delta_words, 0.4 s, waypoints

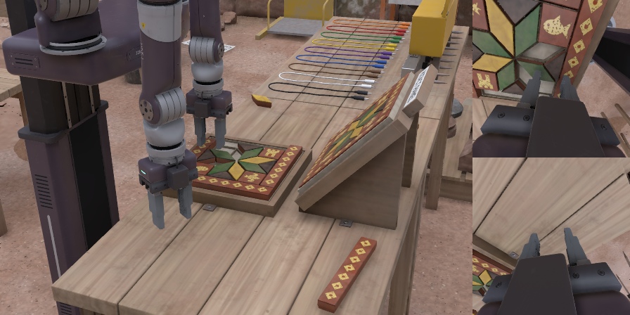R -135 628 1001, 0 100 1, -82 0 -57, 47. L -75 638 1338, 0 100 1, -93 0 37, 38. Base. Camera 711, -1 45 89, 100 3 0

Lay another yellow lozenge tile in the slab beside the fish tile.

R right 27 down 1 near 11 ccw 14 L right 14 away 36 ccw 3 open 12 B500500500
